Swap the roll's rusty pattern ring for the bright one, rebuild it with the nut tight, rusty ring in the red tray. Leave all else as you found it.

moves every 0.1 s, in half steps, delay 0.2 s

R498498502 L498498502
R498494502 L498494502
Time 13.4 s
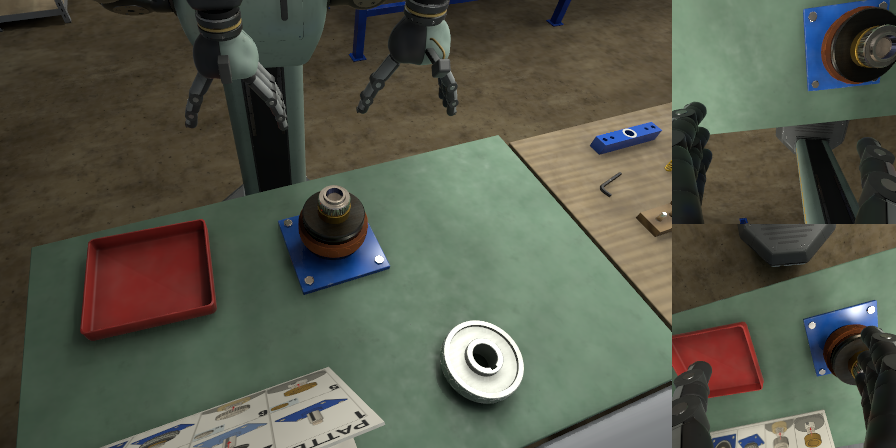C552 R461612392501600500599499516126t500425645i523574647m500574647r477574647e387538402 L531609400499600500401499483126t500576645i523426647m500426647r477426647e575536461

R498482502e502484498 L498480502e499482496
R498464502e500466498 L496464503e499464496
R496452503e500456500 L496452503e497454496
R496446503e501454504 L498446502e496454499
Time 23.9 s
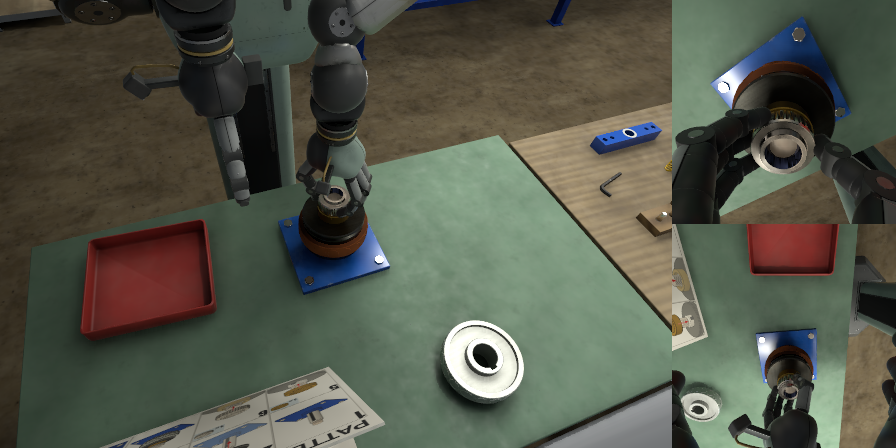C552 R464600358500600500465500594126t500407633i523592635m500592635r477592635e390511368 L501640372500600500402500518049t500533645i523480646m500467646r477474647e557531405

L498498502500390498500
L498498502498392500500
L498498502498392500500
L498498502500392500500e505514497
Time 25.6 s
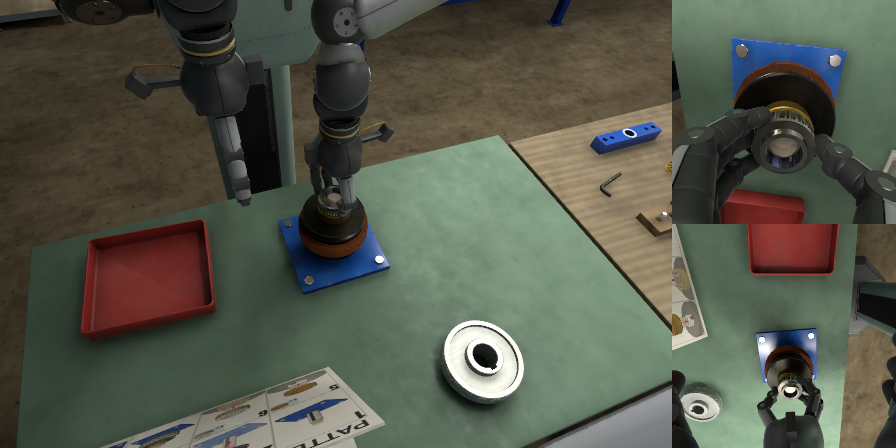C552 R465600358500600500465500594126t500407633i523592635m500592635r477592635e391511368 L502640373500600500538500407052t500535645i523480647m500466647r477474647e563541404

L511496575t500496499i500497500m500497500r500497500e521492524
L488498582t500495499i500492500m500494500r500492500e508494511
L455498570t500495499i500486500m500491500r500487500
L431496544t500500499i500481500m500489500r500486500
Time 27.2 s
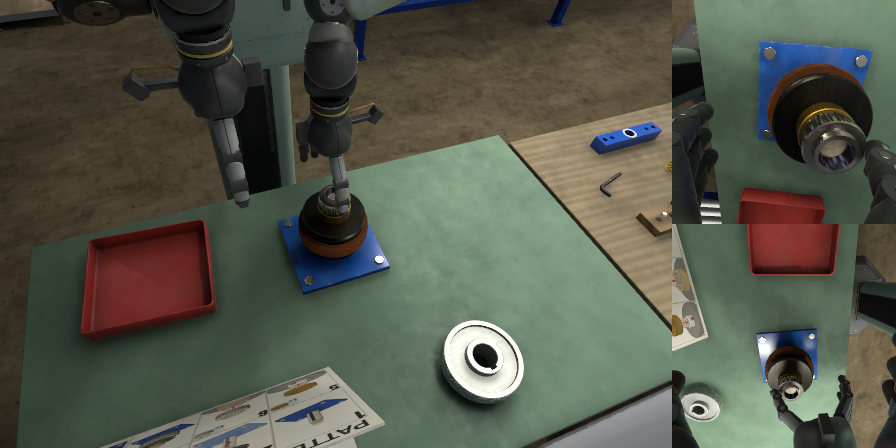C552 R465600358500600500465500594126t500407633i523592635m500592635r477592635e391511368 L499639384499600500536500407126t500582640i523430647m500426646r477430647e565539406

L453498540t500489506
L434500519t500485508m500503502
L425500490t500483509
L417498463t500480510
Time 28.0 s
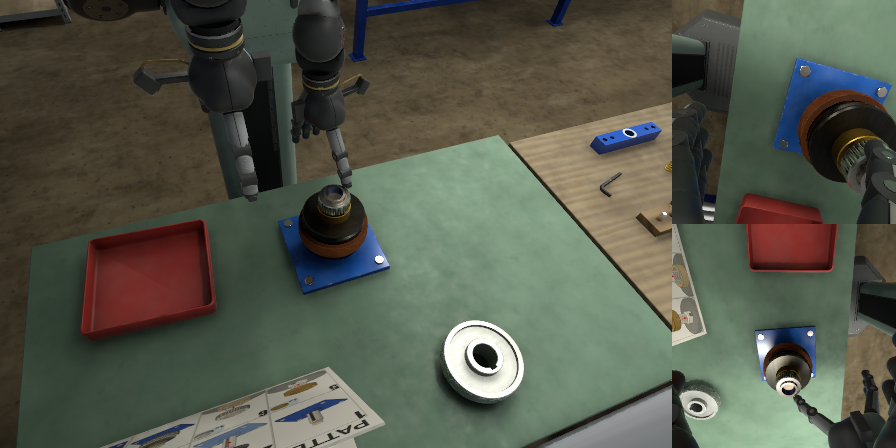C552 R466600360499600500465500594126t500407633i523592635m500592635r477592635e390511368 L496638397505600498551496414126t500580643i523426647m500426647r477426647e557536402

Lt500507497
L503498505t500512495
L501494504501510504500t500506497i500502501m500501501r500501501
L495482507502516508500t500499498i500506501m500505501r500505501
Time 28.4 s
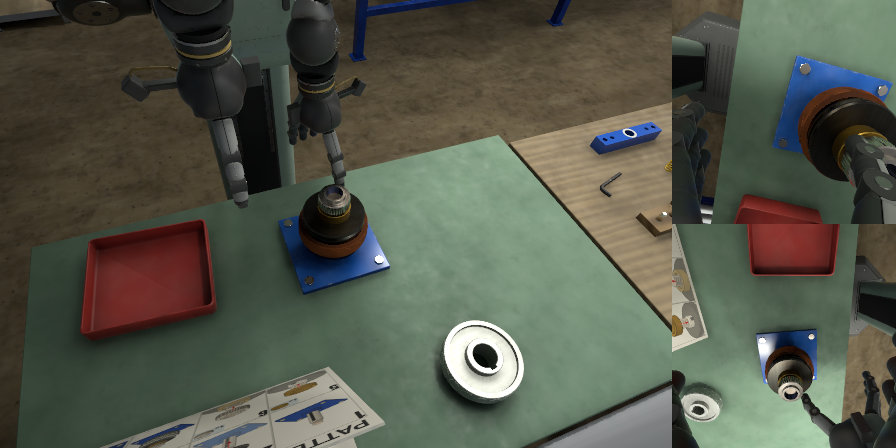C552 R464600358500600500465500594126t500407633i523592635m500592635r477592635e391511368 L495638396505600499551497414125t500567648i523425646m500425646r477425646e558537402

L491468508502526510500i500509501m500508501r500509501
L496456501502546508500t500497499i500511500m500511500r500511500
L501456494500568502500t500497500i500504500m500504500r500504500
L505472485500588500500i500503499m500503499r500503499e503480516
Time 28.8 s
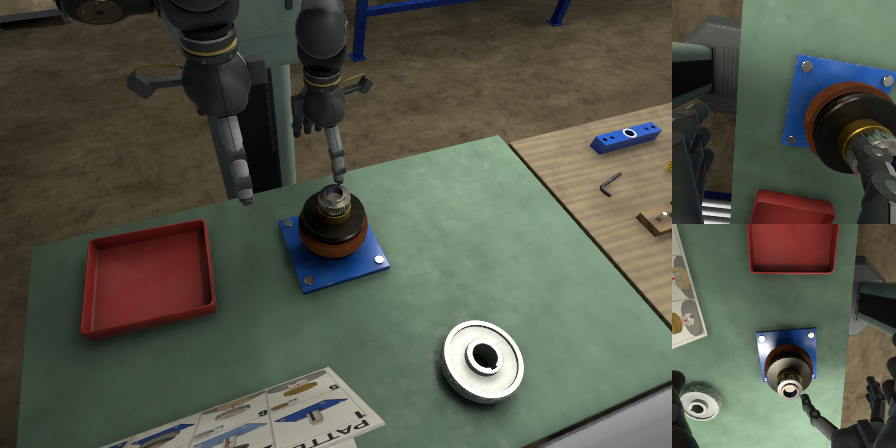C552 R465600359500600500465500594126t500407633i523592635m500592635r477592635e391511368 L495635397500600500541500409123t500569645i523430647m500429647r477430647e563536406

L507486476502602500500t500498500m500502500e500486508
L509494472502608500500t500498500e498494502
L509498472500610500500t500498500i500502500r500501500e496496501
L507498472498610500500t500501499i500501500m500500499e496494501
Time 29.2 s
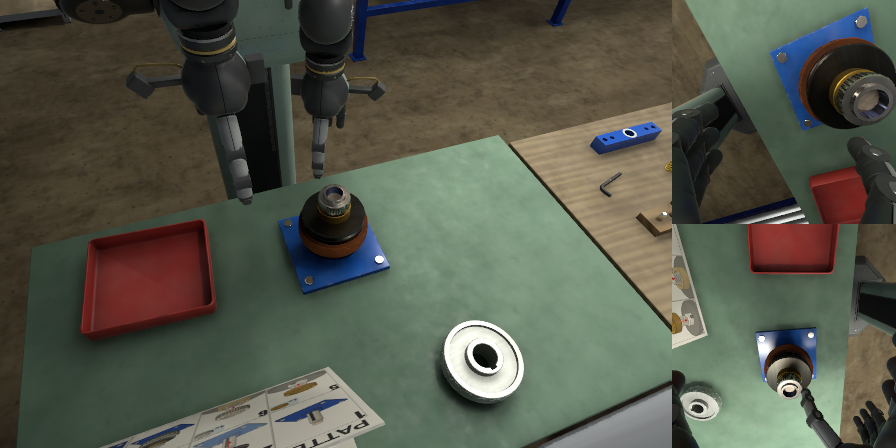C552 R465600359500600500465500594126t500407633i523592635m500592635r477592635e391511368 L496628394499600501479501402114t500567645i523436647m500435647r477436647e564532410

L507498472500610500500t500501500m500499500e496494499
L507498474500610500500t500500499i500499500m500500499r500499500e494492499
L509498474500610500500t500498500m500501500r500499500e492492502
L509498472500610500500t500498500m500501500r500500501e492490502
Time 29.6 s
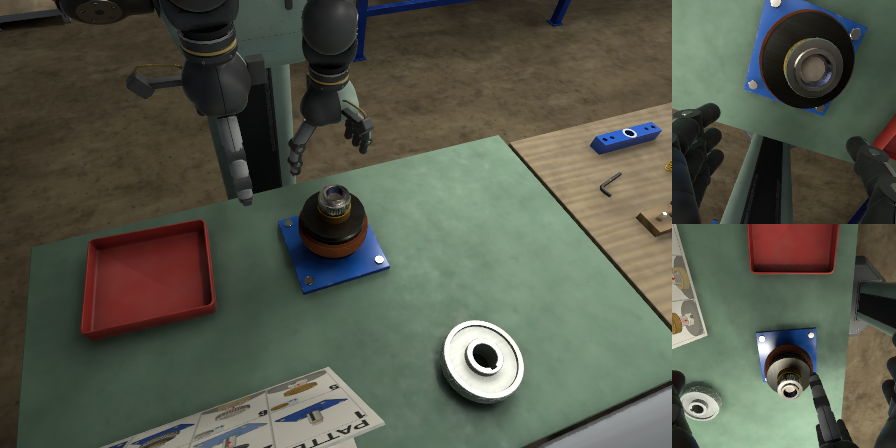C552 R465600359500600500465500594126t500407633i523592635m500592635r477592635e391511368 L498628387500600501413501450112t500566645i523438646m500437646r477437647e563531410

L507498472500608500500r500501500e492490500
L507498472500608502500r500501500e492490500
L509498474500606502500e492490502
L507498476500602500500
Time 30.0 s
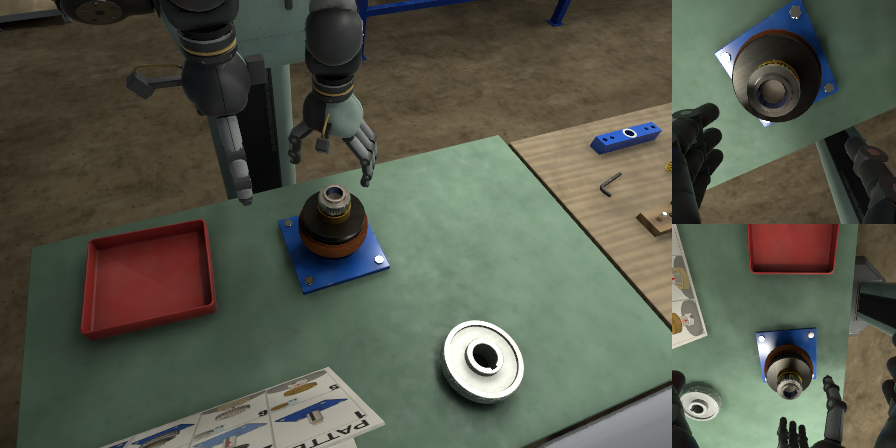C552 R465600359500600500465500594126t500407633i523592635m500592635r477592635e391511368 L500628380501600501405501532111t500565645i523437646m500437646r477437647e561528410

L506498478500590500500
L505500483500572500500e490490502
L504500489498550500500e476466515
L502498498498524500500e478466514
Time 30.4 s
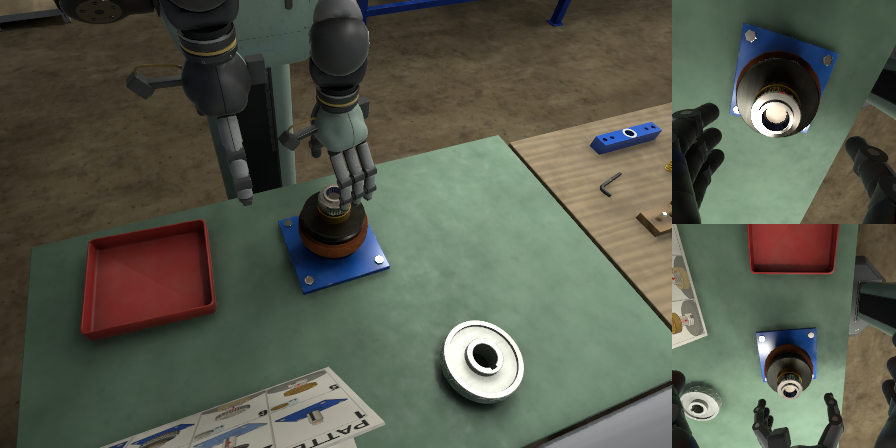C552 R465600359500600500465500594126t500407633i523592635m500592635r477592635e391511368 L501628375501600501453500588111t500565645i523437646m500437646r477437647e559526410

hold
hold
hold
L500510500502496500500t500498500i500503500m500503500r500502500
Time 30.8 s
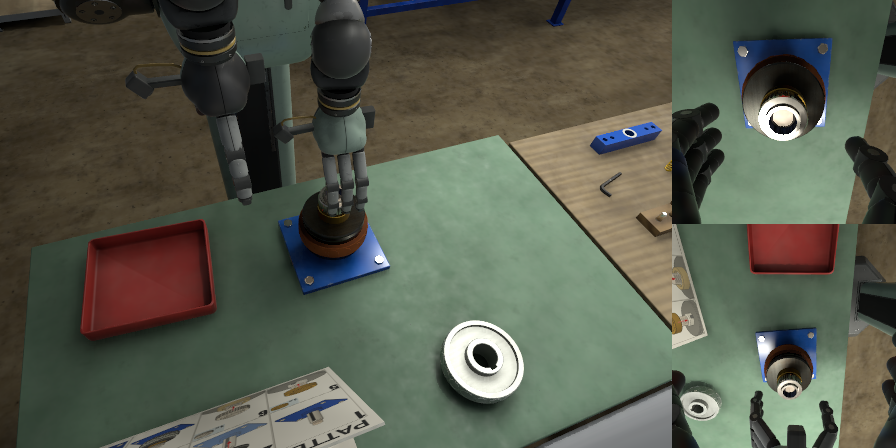C552 R465600359500600500465500594126t500407633i523592635m500592635r477592635e391511368 L502628373501600499475501597111t500565645i523437646m500437646r477437647e556521413

L498524500502494502500t500494500i500507500m500507500r500506500
L496534501500490502500t500491500i500510500m500510500r500509500
L494538499500488502500t500489500i500511500m500511500r500511500
L494536499500492500500i500511500m500511500r500511500
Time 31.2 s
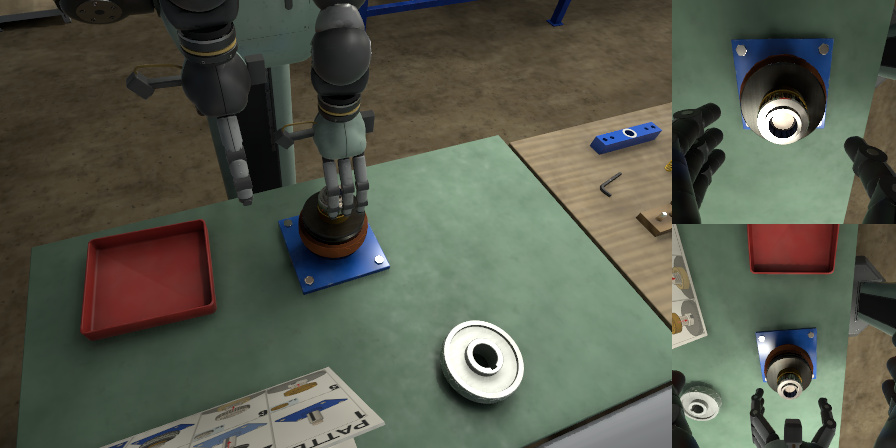C552 R465600359500600500465500594126t500407633i523592635m500592635r477592635e391511368 L502631373501600501472500596106t500563645i523439646m500439646r477439647e556523411

L496528501498494500500t500493500i500512500m500512500r500512500
L498514502t500494500i500512500m500512500r500512500
Lt500493500i500512500m500512500r500512500
Lt500492500i500512500m500512500r500512500
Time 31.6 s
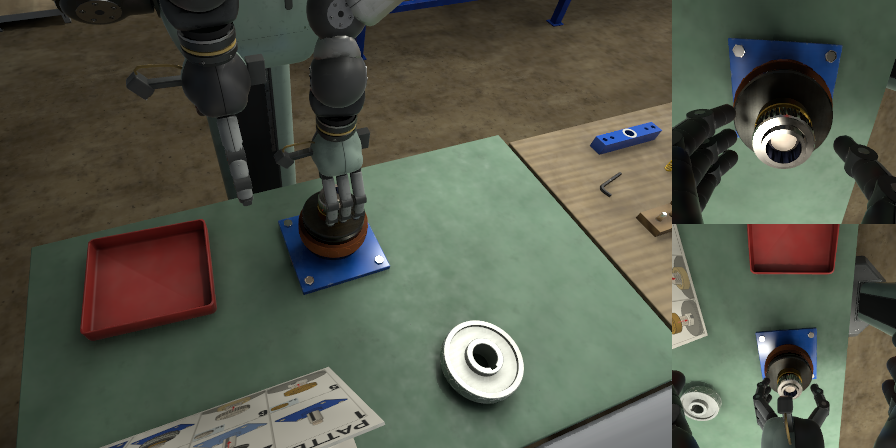C552 R465600358500600500465500594126t500407633i523592635m500592635r477592635e391511368 L501639372500600501466499594084t500554645i523452646m500452646r477452647e555528406

Lt500491500i500512500m500512500r500512500
Lt500491500i500512500m500512500r500512500
L498498502t500490500i500512500m500499500r500512500
Lt500490500i500512500r500512500
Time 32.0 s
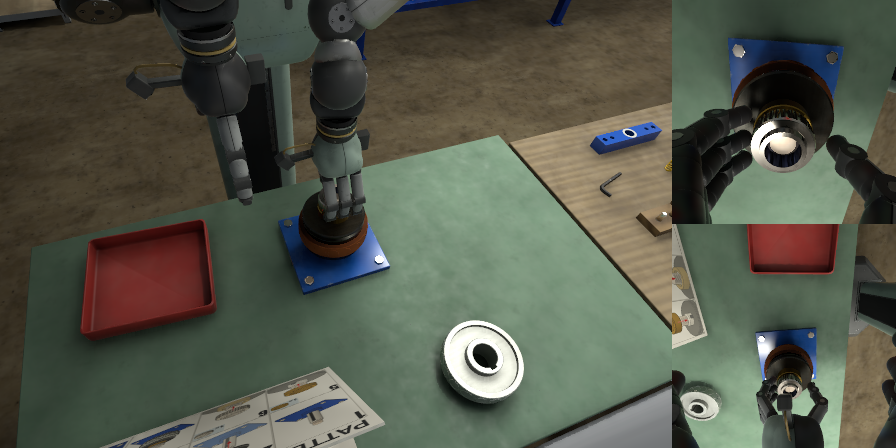C552 R465600359500600500465500594126t500407633i523592635m500592635r477592635e391511368 L501639372500600500465500594064t500546645i523466646m500465646r477466647e556528406

Lt500489500i500512500r500512500
Lt500488500i500511501r500500499
Lt500497500i500501500m500501500r500503499
Lt500489497i500505497m500506499r500509497
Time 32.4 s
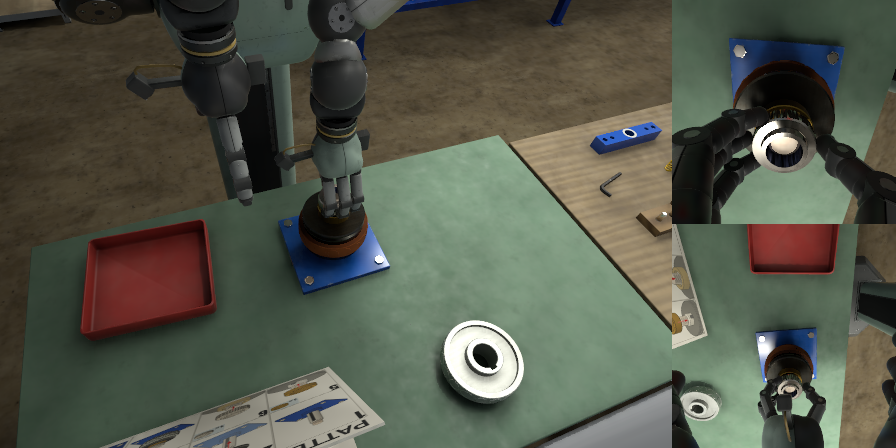C552 R465600359500600500465500594126t500407633i523592635m500592635r477592635e391511368 L501639372500600500465500594054t500536645i523478647m500464647r477475648e555528406

Lt500479493i500511494m500512498r500517495
L500500502500494500500t500471490i500517493m500516497r500521493
L500498502500472500500
L500498502500444500500t500472490i500516495m500516497r500521494
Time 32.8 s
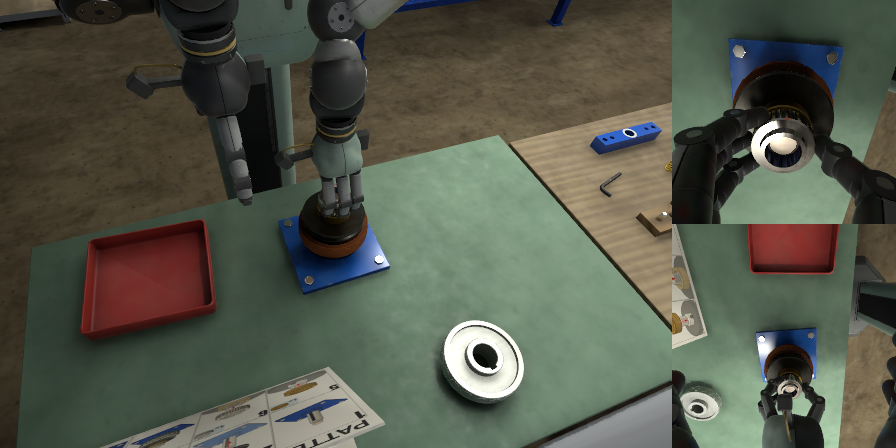C552 R465600359500600500465500594126t500407633i523592635m500592635r477592635e391511368 L501639372500600500465500594051t500534645i523479647m500465646r477474647e555528406

L500498502500418500500
L500498502500402500500e509514496
L501498504500396500500
L501498504500394500500
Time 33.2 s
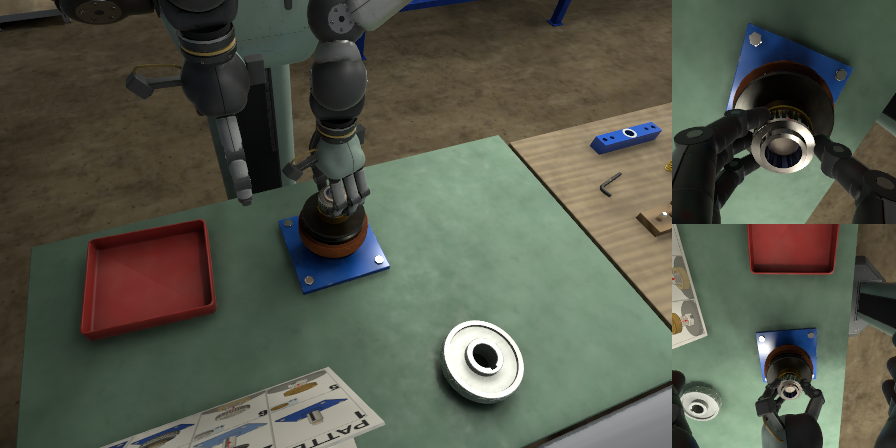C552 R465600359500600500465500594126t500407633i523592635m500592635r477592635e391511368 L501639372500600500432500573049t500533645i523480646m500466646r477475647e557530406

L499498504500392500500
L499498504500392500500e507516496
L499498504500392500500
L499496506498394500500
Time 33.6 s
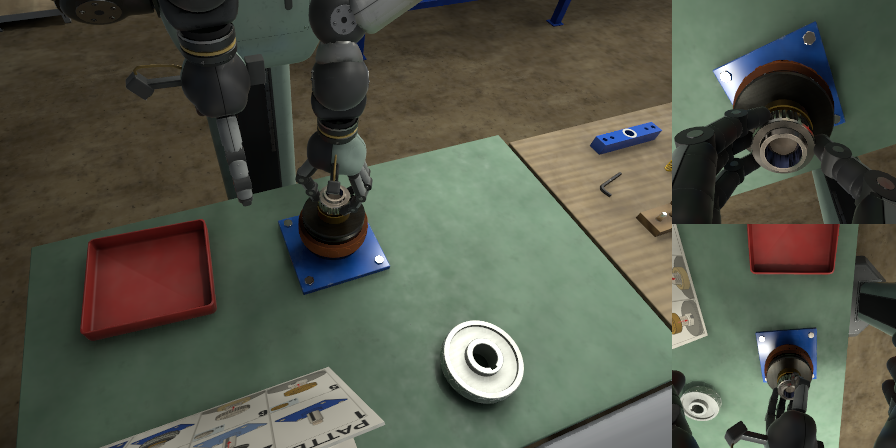C552 R465600358500600500465500594126t500407633i523592635m500592635r477592635e391511368 L501639372500600500400500501049t500533645i523480647m500466646r477475647e559534405

L497496505498392500500
L497498505500392500500e505514495
L495496505500392500500
L495496505500392500500
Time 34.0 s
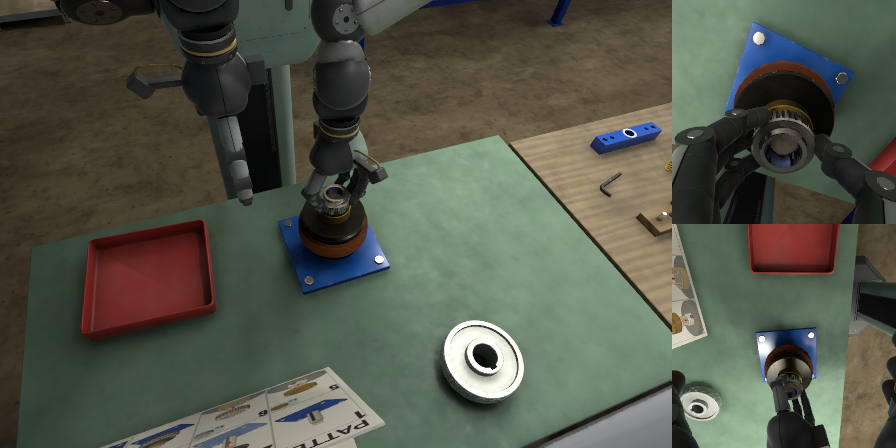C552 R465600359500600500465500594126t500407633i523592635m500592635r477592635e391511368 L502639372500600500431500427049t500533645i523480647m500466646r477475647e562538405

L495496503500394500500
L495498503500392500500e493498497
L495496503498390498500e490486500
L492496502498392498500
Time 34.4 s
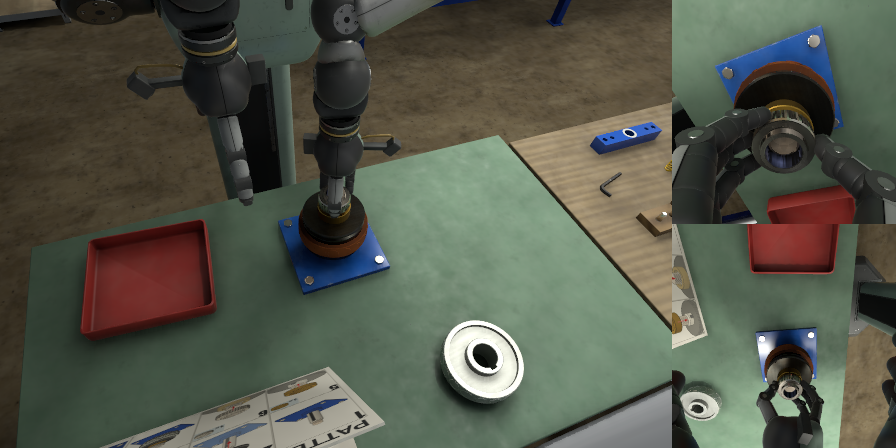C552 R465600359500600500465500594126t500407633i523592635m500592635r477592635e391511368 L502639372500600500506500400049t500533645i523480647m500467646r477475647e563541404

L494496501500392500500e501510496
L494496499500394500500e496496499
L494498499498392498500e489488498
L494496499498392498500
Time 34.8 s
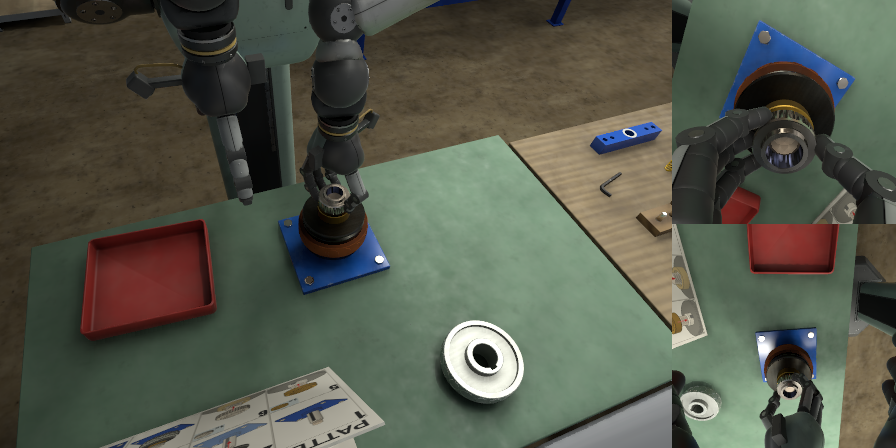C552 R465600359500600500465500594126t500407633i523592635m500592635r477592635e391511368 L502639373500600500578500437049t500534645i523480646m500467646r477476647e563541404

L496496499500394500500e501510496
L496498499500392500500e496496499
L498498498500392498500e492488500
L498496498500394498500
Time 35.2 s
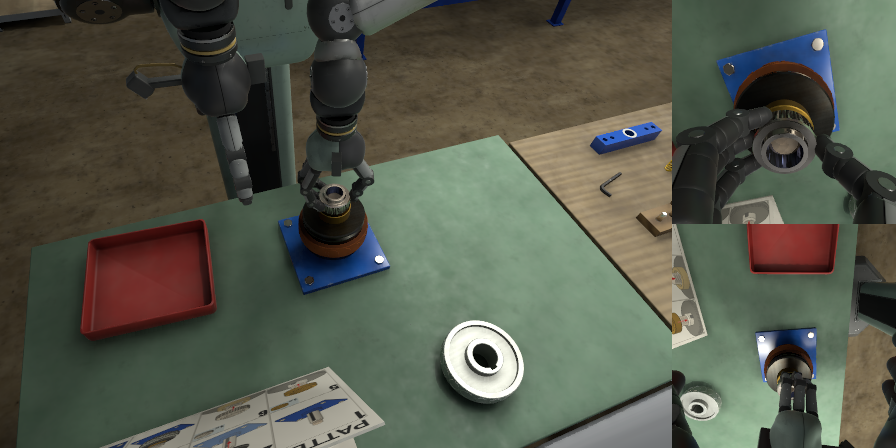C552 R465600359500600500465500594126t500407633i523592635m500592635r477592635e391511368 L501639373500600501597500524049t500534645i523481646m500467646r477476647e562540403

L498496498500394498500e505510497
L498496498500396500500
L500496500500410500500
L500496500500430500500e500506498
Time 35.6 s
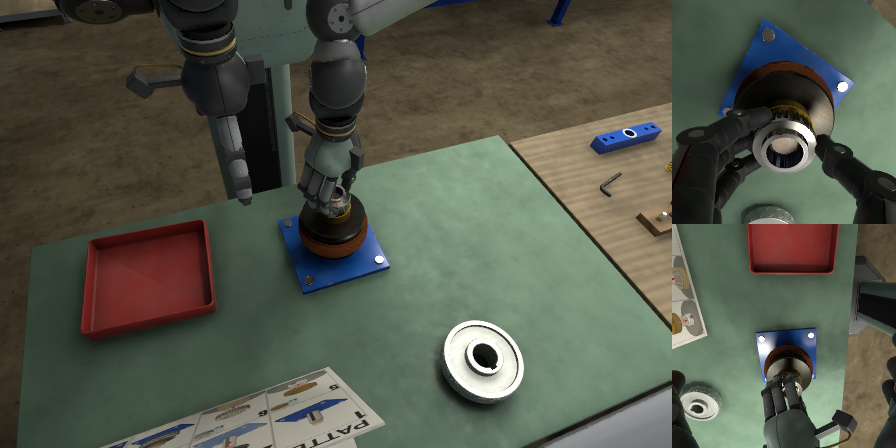C552 R465600359500600500465500594126t500407633i523592635m500592635r477592635e391511368 L501639373500600500558500581049t500534645i523481646m500467646r477476647e562541403

L498498500500460498500
hold
hold
hold
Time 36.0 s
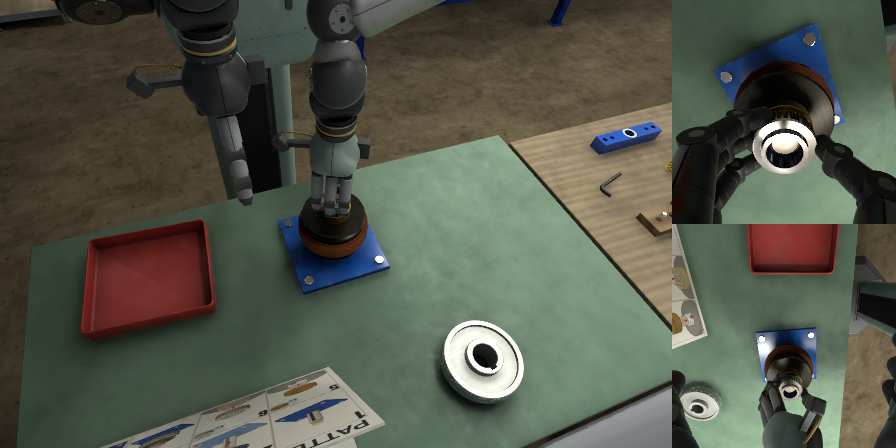C552 R465600359500600500465500594126t500407633i523592635m500592635r477592635e391511368 L501639372500600500509500600049t500534645i523481646m500467646r477476647e563542403

L500496502500506500500t500485497i500507498m500507499r500510498
L500496502500512500500t500499500i500501500m500501500r500501500
L500498502500514500500t500501500i500499500m500499500r500499500
L500498502500514500500
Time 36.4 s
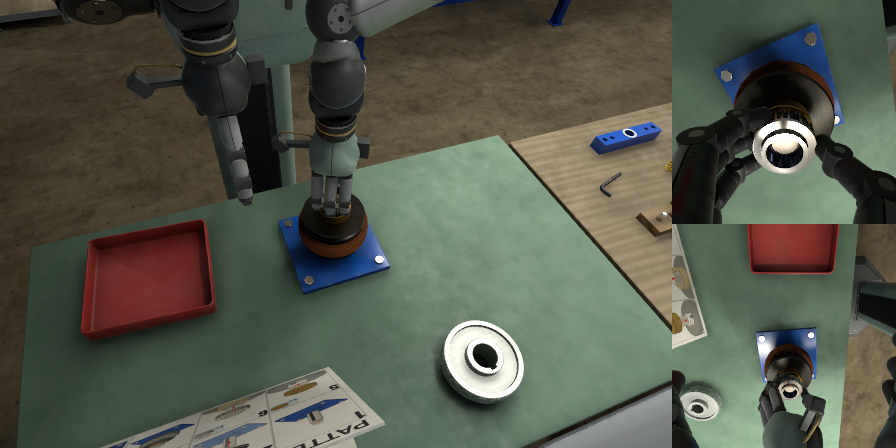C552 R465600359500600500465500594126t500407633i523592635m500592635r477592635e391511368 L501639372500600500510500599049t500534645i523481646m500467646r477476647e563542403

L500498502502522500500t500500499i500499500m500499500r500499500
L500498502502536500500i500499500m500499500r500499500
L500498502500558500500t500504500i500495500m500495500r500495500
L500500502500580502500t500508500i500487499m500492500r500487499e497488505
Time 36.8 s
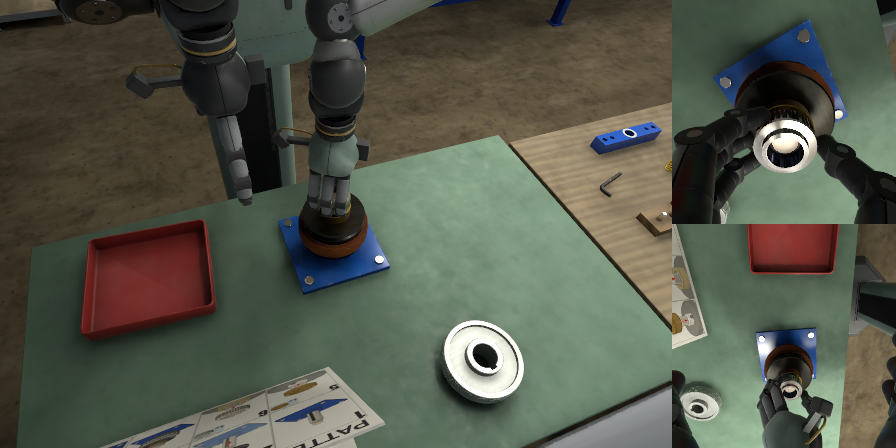C552 R465600359500600500465500594126t500407633i523592635m500592635r477592635e391511368 L501639372500600500523500597054t500537645i523479647m500466646r477474647e562542403

L500500502500596502500t500512500i500479499m500489500r500481498
L500498502500606500500i500481499m500490500r500485499
L501498504500610500500t500506500i500488500m500494500r500492500e490484502
L501500504500610500500t500501500m500498500
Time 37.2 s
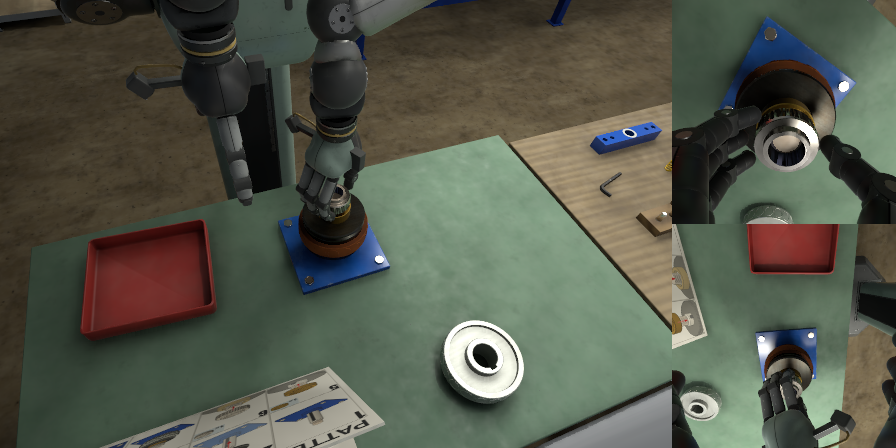C552 R465600359500600500465500594126t500407633i523592635m500592635r477592635e391511368 L501639372500600500572500569066t500543645i523468647m500459647r477464647e562540404

L500500502500610500500t500498500m500501500e491484504
L500500502500610500500t500497500m500502500
L500498502500612500500e491484504
L500498502500610500500
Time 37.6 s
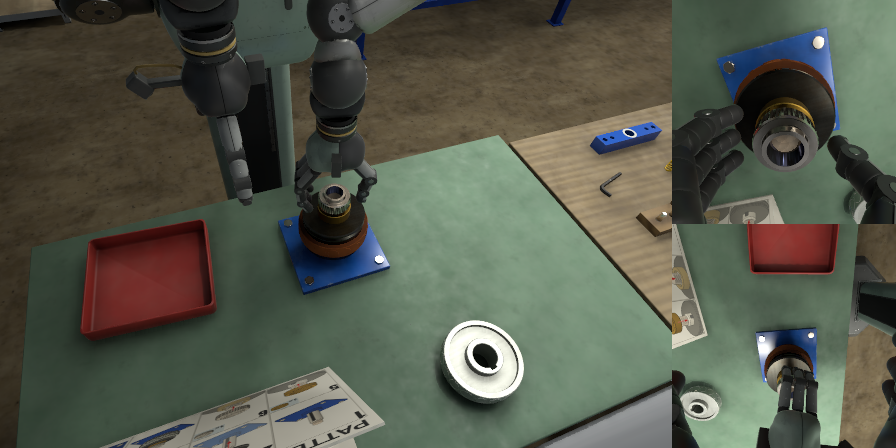C552 R465600359500600500465500594126t500407633i523592635m500592635r477592635e391511368 L501639372500600500600500493077t500548645i523456647m500454647r477456647e560536404

L500500502500610500500m500501500e491482504
L501500504502610502500
L500498502500610500500
L500500502500608500500e489484504
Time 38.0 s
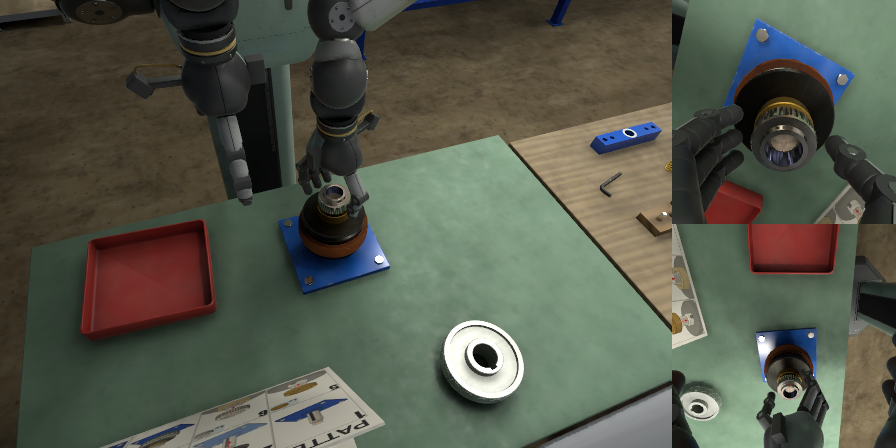C552 R465600359500600500465500594126t500407633i523592635m500592635r477592635e391511368 L501639372500600499561499420073t500546645i523456647m500455647r477456647e558532405

L500500502500610500500
L498498502500610502500e489482506
L500498502500610502500
L500500502500610500500
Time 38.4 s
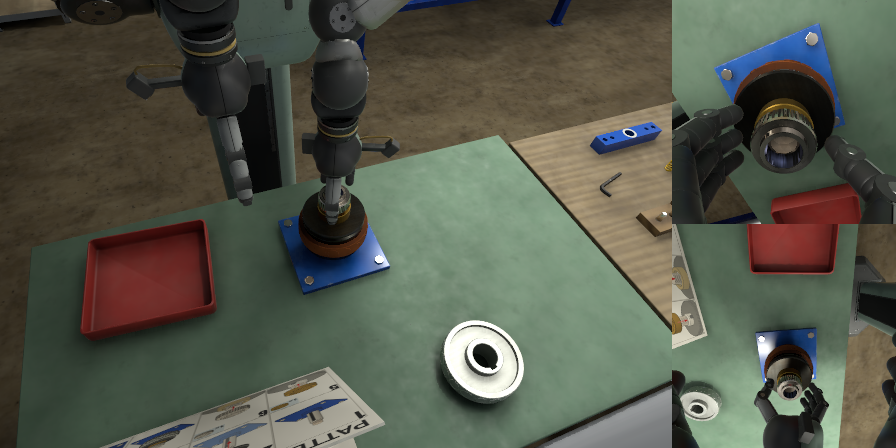C552 R465600359500600500465500594126t500407633i523592635m500592635r477592635e391511368 L501639372500600500481500402073t500546645i523456647m500456647r477456647e556529407

L500500502500610500500e484482503
L500498502500610502500
L501500504500610500500
L500500502500610500500e483482505
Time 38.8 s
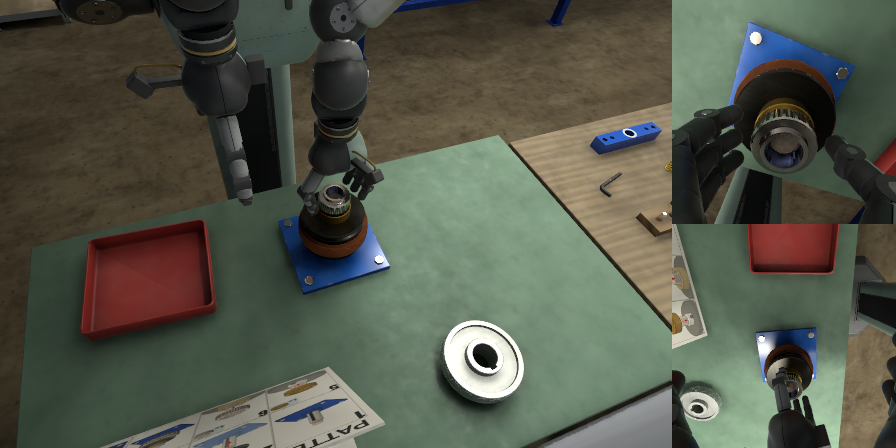C552 R465600359500600500465500594126t500407633i523592635m500592635r477592635e391511368 L501639372500600500409500458073t500546645i523456647m500456647r477456647e553523408

L500498502500610502500
L500498502500608502500
L501500504500604500500e480482502
L500500502500598500500
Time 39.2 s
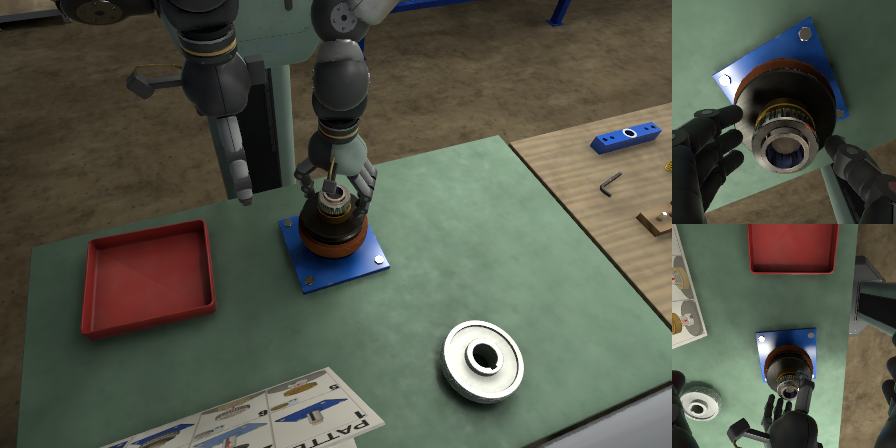C552 R465600359500600500465500594126t500407633i523592635m500592635r477592635e391511368 L501639372500600500405500530073t500546645i523456647m500456647r477456647e550521409

L500498502500578500500
L500498502500558502500
L500498502500530502500
L500500502500508500500
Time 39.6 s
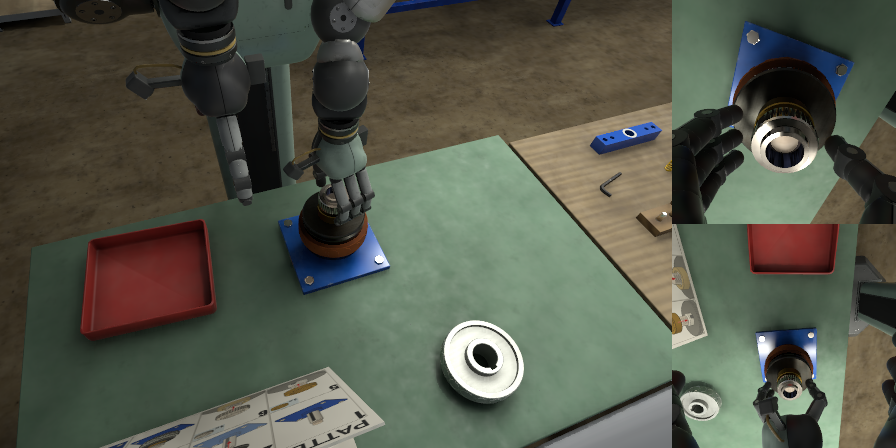C552 R465600359500600500465500594126t500407633i523592635m500592635r477592635e391511368 L502639372500600500448500585073t500546645i523456647m500456647r477456647e546517410

L500500502
L500498502500500500500
hold
Lt500498500i500502500m500502500r500501500
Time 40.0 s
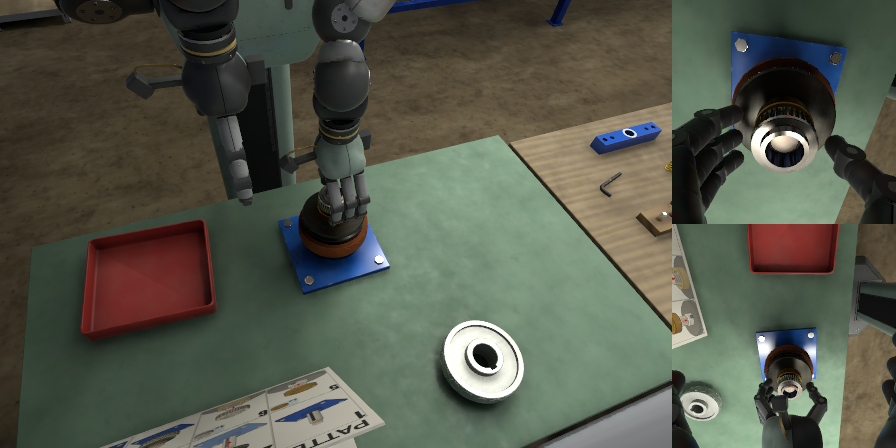C552 R465600359500600500465500594126t500407633i523592635m500592635r477592635e391511368 L502639372500600501460499592073t500546645i523456647m500456647r477456647e546517410

L500500502500494500500t500494500i500505500m500505500r500505500
L500500502500490500500t500491500i500509500m500509500r500508500
L498498502500490500500t500489500i500511500m500511500r500511500
L498498502500486500500t500488500i500512500m500512500r500512500
L500498502498472498500t500488500i500512500m500512500r500512500e500502500
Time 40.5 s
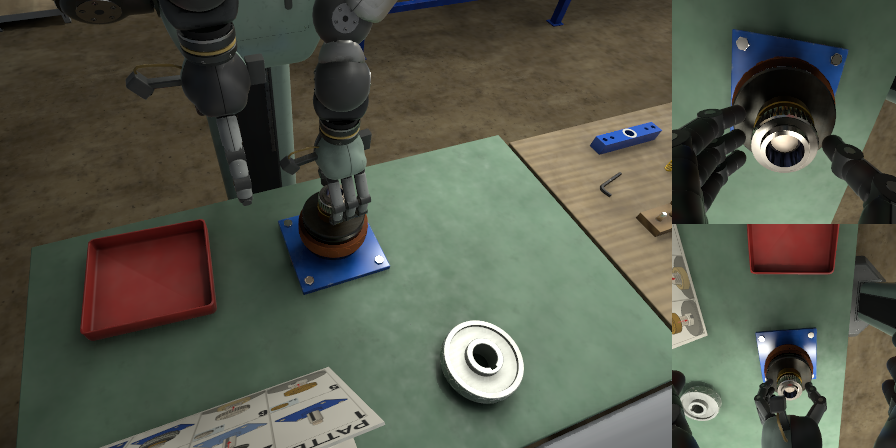C552 R465600359500600500465500594126t500407633i523592635m500592635r477592635e391511368 L502640372500600501456499590065t500542645i523460647m500460647r477459647e546517410

L500498502498454498500t500492501i500512500m500499500r500512500
L500498502500426500500t500501500i500512500m500499500r500512500
L502500502500404500500i500505500r500512499
L502500502500392498500t500493498i500503499m500504499r500502499e515516493
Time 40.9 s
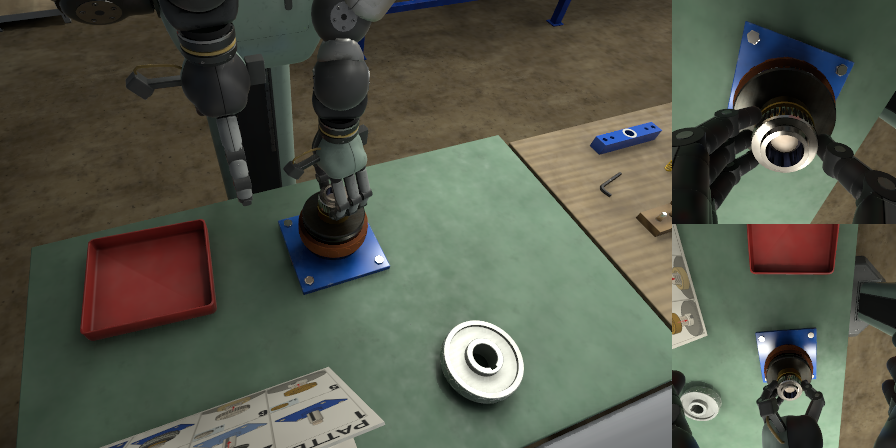C552 R465600359500600500465500594126t500407633i523592635m500592635r477592635e391511368 L502639372500600500438500578051t500535645i523473647m500467647r477473647e547518410

L501500504500388498500t500479495i500506497m500509498r500503498
L499500504500388500500t500467490i500510496m500515497r500507497
L500498502500386500500t500466489i500513496m500515497r500511496e517518495
L502498502500386498500i500515496
